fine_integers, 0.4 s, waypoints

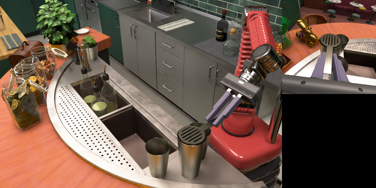R 430 302 188, 82 17 -55, 20 -98 0, 21. Camera 881 859 779, -29 -77 -56, -92 38 -6
42993,30161,18815,-26694,-2709,-14466,2079

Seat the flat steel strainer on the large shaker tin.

43004,30155,18778,-26653,-2825,-14438,5479
